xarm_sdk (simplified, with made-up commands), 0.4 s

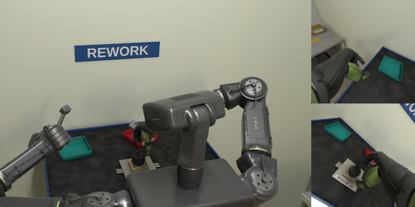R 449 -12 110, 8 3 -100, 99 13 8, 62, tips 14 8 124, 24 85 125, 6 85 126, -10 40 63, -21 39 58. L 482 308 132, 51 -34 -79, -56 -83 0, 14, tips 15 -27 124, 15 -68 125, 6 -44 74, -10 -40 66, -21 -39 59. Base. Camera -624 340 867, 84 -31 -45, -32 -95 6
right.set_servo_cartesian([449.0, -12.0, 109.7, 175.4, -1.1, 97.8])
right.set_gripper_position(551)
right.move_thumb(14.1, 8.1, 123.9)
right.move_index(23.8, 85.4, 125.0)
right.move_middle(6.2, 85.4, 125.5)
right.move_ring(-9.9, 40.1, 62.8)
right.move_little(-21.5, 39.0, 58.0)
left.set_servo_cartesian([482.1, 308.2, 132.0, -180.0, -38.0, -33.8])
left.set_gripper_position(125)
left.move_thumb(15.1, -26.6, 124.0)
left.move_index(14.9, -67.9, 125.0)
left.move_middle(6.3, -43.5, 74.0)
left.move_ring(-9.7, -40.0, 65.7)
left.move_little(-21.0, -38.9, 59.4)
base.move(0.0, 0.0, 0.0)

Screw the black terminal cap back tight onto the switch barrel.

right.set_servo_cartesian([409.5, -31.2, 137.7, 160.8, -6.0, 98.7])
right.set_gripper_position(548)
right.move_thumb(13.9, 8.2, 123.9)
right.move_index(23.8, 85.0, 125.2)
right.move_middle(6.9, 85.9, 124.7)
right.move_ring(-9.8, 40.1, 66.0)
right.move_little(-21.5, 39.0, 60.0)
left.set_servo_cartesian([481.6, 307.8, 132.3, -179.9, -38.0, -33.8])
left.set_gripper_position(126)
left.move_thumb(15.3, -26.4, 124.0)
left.move_index(15.6, -67.6, 124.6)
left.move_middle(6.2, -43.7, 74.3)
left.move_ring(-9.8, -39.9, 65.7)
left.move_little(-20.7, -38.9, 59.3)
base.move(0.1, 0.1, 0.0)
